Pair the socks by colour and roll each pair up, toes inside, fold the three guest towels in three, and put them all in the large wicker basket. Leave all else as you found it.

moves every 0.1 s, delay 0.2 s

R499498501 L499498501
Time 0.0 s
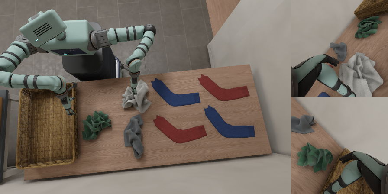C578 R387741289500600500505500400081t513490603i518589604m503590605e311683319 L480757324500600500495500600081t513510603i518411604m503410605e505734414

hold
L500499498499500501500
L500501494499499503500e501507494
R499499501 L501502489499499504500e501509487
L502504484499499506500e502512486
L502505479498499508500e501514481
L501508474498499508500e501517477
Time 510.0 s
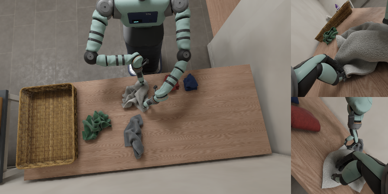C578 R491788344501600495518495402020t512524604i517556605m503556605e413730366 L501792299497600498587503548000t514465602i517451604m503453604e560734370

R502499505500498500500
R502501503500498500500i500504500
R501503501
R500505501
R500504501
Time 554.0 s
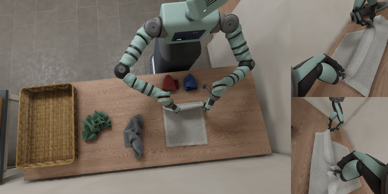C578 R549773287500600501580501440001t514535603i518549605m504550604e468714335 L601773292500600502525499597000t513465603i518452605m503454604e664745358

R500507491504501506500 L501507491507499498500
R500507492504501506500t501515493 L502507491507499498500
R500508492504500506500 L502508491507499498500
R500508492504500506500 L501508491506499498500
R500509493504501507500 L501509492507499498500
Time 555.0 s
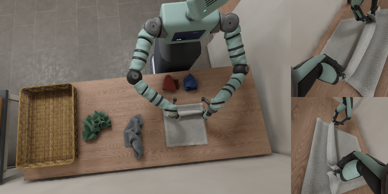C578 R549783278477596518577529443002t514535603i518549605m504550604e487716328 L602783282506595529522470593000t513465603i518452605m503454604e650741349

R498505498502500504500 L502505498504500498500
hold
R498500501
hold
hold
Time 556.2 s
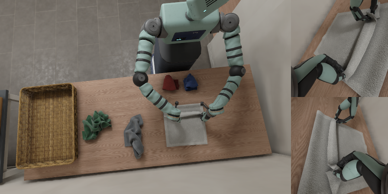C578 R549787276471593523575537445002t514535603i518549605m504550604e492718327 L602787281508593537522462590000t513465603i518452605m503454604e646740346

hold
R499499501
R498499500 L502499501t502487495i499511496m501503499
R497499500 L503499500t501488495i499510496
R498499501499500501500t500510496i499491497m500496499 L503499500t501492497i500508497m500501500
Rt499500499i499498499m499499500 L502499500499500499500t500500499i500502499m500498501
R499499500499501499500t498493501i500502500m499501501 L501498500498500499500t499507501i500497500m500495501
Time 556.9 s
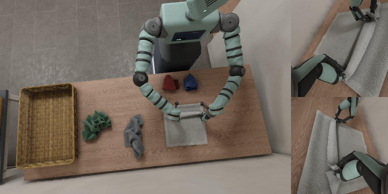C578 R549787276471593523575537445002t514535603i518549605m504550604e492718327 L602787280508593537522462590000t513465603i518452605m504454604e646740346

R499498500498501499500t498491501i500503500m499501500 L501498500498500500500i499498500
R500498500498500499500t499490501i500505500m500503500 L501498501498500500500t499510501i499495500m500494500
R501498501498500498500t500493501 L500498500498500500500t500505500i500497500m500497500
R502498501i500504500m500504500 L499498500497500501500t500505500i500495500m500495500
R501497500499500498500t500498500 L499497500497500501500t500502500i500498500m500497500
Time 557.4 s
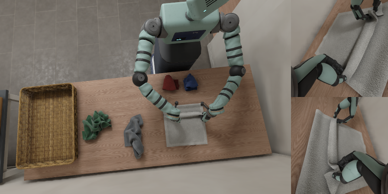C578 R549787275472594520575535444015t512526604i518553605m503553605e491718327 L603787280509594534521465591013t512473604i517448605m504448605e647741347

R502494500498500497500t500498500i500503501m500503501 L500494500497500501500t500504500i500496500m500496500
R502491500497500496500t500498500 L500490499495500501500t500503500
R502487500496500496500t500497500i500503500m500503500 L500487499494500501500t500504500i500497500m500496500
R502485501496500495500 L499485499494500502500i500498500
R501485500496500495500t500497500i500503500m500503500 L499485500493500502500t500503500i500497500m500497500
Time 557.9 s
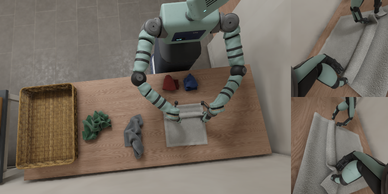C578 R550785274477596517577528442023t513522605i518557606m503557606e488717327 L602784278507596527522472593022t512478604i518443605m504443605e649741348

R501486501496500495500i500502500 L500486500493500502500m500498500
R500488501496500495500t500497500i500503500m500503500 L499488501494500502500t500503500i500497500m500497500
R500491502497501495500m500502500 L499491503495500501500t500503500i500497500
R498493504497503496500t500497500i500503500m500503500 L498493504495499501500t500503500m500497500
R498493506497504496500 L497493505494499502500t500503500i500498500
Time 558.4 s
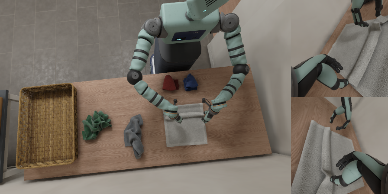C578 R551778274486599509579516440030t512518605i518561605m503561605e482715329 L602778277504599515523484596030t512482604i518439605m504439605e654741350

R498492507496506496500t500497500i500502500m500503500 L497492507494499501500i500498500m500498500
R497493508496508496500 L497493508495498501500t501503500i500497500m500498500
R497493510497509496500t500497500i500503500m500503500 L496494509495498501500m500498500
R496494511497511496500i500502500 L496494510495498501500t500503500i500498500m500497500
R495495512496512497500t501497500i500503500m500502500 L496495512496497501500i500498500
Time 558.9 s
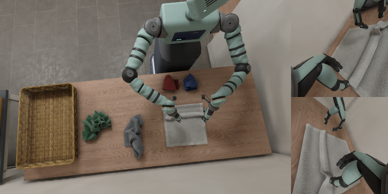C578 R550775277495600504572506431036t512515605i518564605m503564605e475713332 L600775280501600505520495598037t512485604i518436605m504436605e657743353

R495495514496513497500 L495495513496497501500t500503500i500498500m500497500
R495495515496515497500t500497500i500503500m500502500 L494495514495497501500i500498500
R495496515496516498500t500498500 L494496515495496501500t500502500i500498500m500498500
R494497517496517498500t500497500i500502500m500503500 L494497516496496501500t500502500i500498500m500498500
R494497517496517498500i500502500e495501503 L494497516496496500500t500502500i500498500
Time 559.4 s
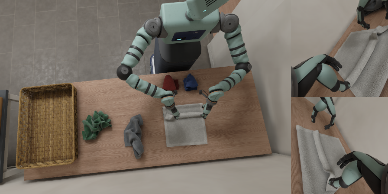C578 R547773284501600496552496415043t513512605i518567605m503567605e468713335 L597773286499600496515505599044t513489604i518433605m503432605e659746356

R495497514497514498500e498500501 L494498514497497500500i500498500
R496498510498510499500 L496498510498498500500
R498499506499506500500 L498498506499499500500
hold
hold
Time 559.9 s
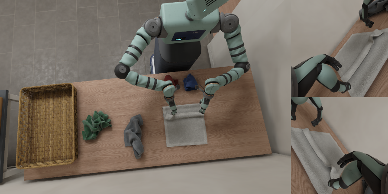C578 R544772290502599490529489405048t513509605i518570605m503569605e466713336 L594772293499599489509511599048t512491604i518430605m503431605e659749357

hold
R502503499498501499500 L501503500497499500500
R504507496495502498500 L501507498494498501500
R506510494492503498500 L502511496492498501500
R507513492490504497500 L503513495490498501500
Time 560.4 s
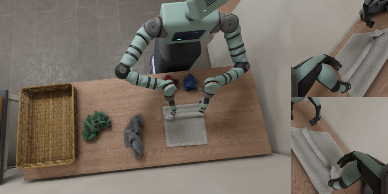C578 R545773289503599487527487405048t513509605i518570605m503569605e467716336 L594773292499599486508514599048t512491604i518430605m503431605e660751359

R508513492490504497500 L503514495490497501500
R507512493490503498500 L502513495491497500500
R505511493491502498500 L501511494491498500500
R504510493493502498500 L501510494492499501500
R503509493494502499500 L501510495494499500500
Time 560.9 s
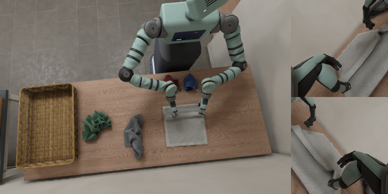C578 R549781284506595470520470407048t513509605i518570605m503570605e471727336 L596781288499595470503530595048t512491604i518430605m503431605e660757364

R502508493495501499500 L501509495495500500500
R501506494496500499500 L501506495496500500500
R500505494497500500500 L501505494497500500500e499498498
R500502494498500500500 L501502493
R500499493 L501499492
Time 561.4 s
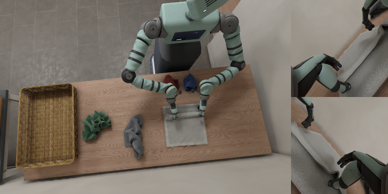C578 R550786280508592461517461410048t513509605i518570605m503570605e473733336 L596786284499592460502540592048t512491604i518430605m503431605e659759365

R501498492e505495496 L501498492
R501498491 L501498491
R501497490 L501498491
R501496490 L501498491
R501496491 L501497490
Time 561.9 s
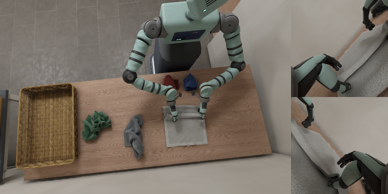C578 R551786274508591460517460410048t513509605i518570605m503570605e476731335 L597787279499592460502540592048t513491604i518430605m503431605e658757363

R501496491501500500500 L501497490
R501496490 L501497490501500500500
R501496490501500500500 L500496490502500500500
R501496490502500500500 L500497490502500500500
R501497490502500500500 L501497490502500500500
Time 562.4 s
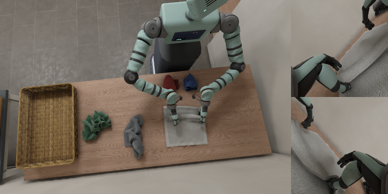C578 R551785268508592462517461410048t513509605i518570605m503570605e478730333 L597786273499592461502539592048t513491604i518430605m503431605e656754359

R501499490502500501500 L501498491502500500500
R501500491503500501500 L501499491502500500500e495492491
R501502491503500501500e510495495 L501501490503500500500e494491491
R501502490503500500500 L501501490503500500500e492493492
R501502490503500500500 L501500490503500500500e492493492
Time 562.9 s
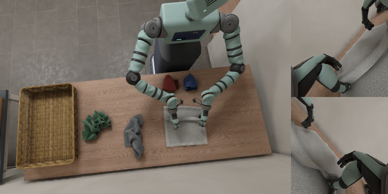C578 R552786263506594466518466408048t513509605i518570605m503570605e482727331 L598786267499594465502535594048t513491604i518430605m503431605e653751355

R501501491503500501500 L501500491503500500500
R501500491502500501500 L501500491503500500500
R500500491502500500500 L501500490502500500500
R500500492502500500500 L501499492502499500500
R501499495 L501499495
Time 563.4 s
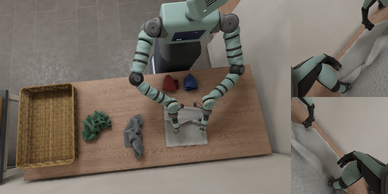C578 R552787257505596471518471406048t513509605i518570605m503570605e486726329 L598788261499596471502529596048t513491604i518430605m503431605e649747351

R500498498
R500498500 L500498501
hold
Lt500500501
L500498501500501500500
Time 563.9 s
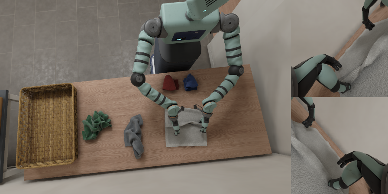C578 R553788254506596473518472406048t513509605i518570605m503570605e488726329 L598788259499596472501528596048t513491604i518430605m503431605e648747350

R499496503501500500500 L499497504499502500500
R498492504502500501500 L498495507499503500500
R497488507 L495494509498505500500
R497487509502500500500 L492493511498506500500
R496487511502500500500 L489493509498507500500t500500499
R496487513502500501500t500499500m500501500 L486495506499508500500
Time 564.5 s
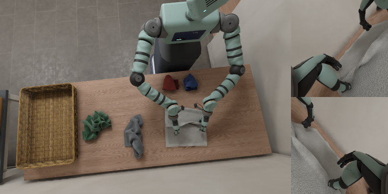C578 R552784256505597475518474405048t513509605i518570605m503570605e485723329 L596786262498595470508530595048t512491605i518430605m503431605e651747352

R495488516502500501500e491488501 L480496504500509500500
R494489519502500500500i500501500 L473497503500510500500
R493489521502500500500 L470497502500510500500e485493491
R494489522t500499500m500501500 L470497503500509501500e484493491
R495491521i500501500 L476497502500506501500
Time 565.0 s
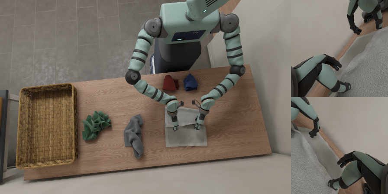C578 R549779264504598478518478404049t513508605i518570605m503570605e478717330 L585785264493595470523531592048t513491604i518430605m503431605e647745349

R496494520501500501500t500499500 L483498501500504500500
R496495518 L493499499500503500500
R497496517501501500500t500499500i500501500m500501500 L499501498
R498497516 L501502496
R498497514500501500500 L502502495
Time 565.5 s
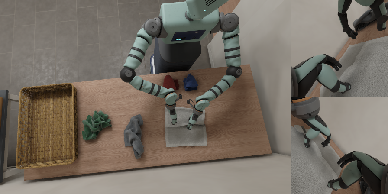C578 R546775275504598479518479404051t513507605i518571605m503571605e472715333 L576785263490595471532530590048t512491604i518430605m503431605e643744347

R498498511 L503501494
R499499509500501500500 L503500495
R499499507 L505499496500498500500
R499498506 L507498497
R499498505 L509498497499497500500
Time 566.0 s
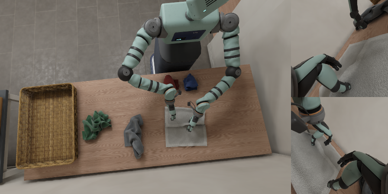C578 R545775281504598479516479404052t513507605i518572605m503572605e470715334 L577786260490595471532530590048t512491604i518430605m503431605e641743346

R500498505500501500500 L511498497499496500500
R500498505 L513498498500496500500
R500499504 L514498498500496500500
R500499504 L513498497500497500500
R500498504 L512498497500497500500
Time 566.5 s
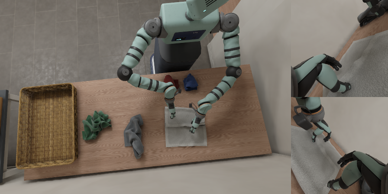C578 R544775283503598479516479403052t513507605i518572605m503572605e469715335 L583786258492595470526531592048t513491604i518430605m503431605e643743347

R500498504500501500500 L511498498500497500500
R500498504 L511498498500497500500
R500498505 L511498497500497500500
R500498505 L511498497500497500500
R500499504 L511498498500497500500
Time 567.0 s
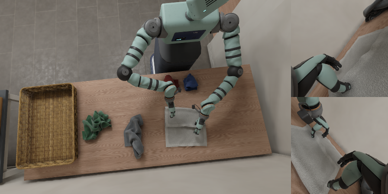C578 R544775285503598480515479403052t513507605i518572605m503572605e469715335 L589786256493595470520531593048t513491604i518430605m503431605e645743347

R500499504500501500500 L510498498499497500500
R500498504e503497498 L510498497499497500500
R500498504 L511498497500498500500
R500499504 L511497498500498500500e501494498
R500499504 L510497498500498500500e500495498
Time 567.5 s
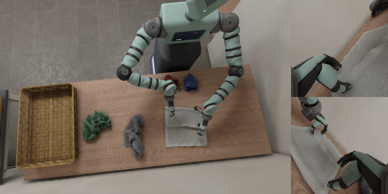C578 R544775287503598479514479403052t513507605i518572605m503572605e469715335 L595786253495595470515531594048t513491604i518430605m503431605e646743348

R500498505500501500500 L510498498500497500500e500498499
R500498505 L511499498500497500500
R500498503 L511498497500498500500
R500499503 L510498497500498500500
R500499504 L510498498500498500500
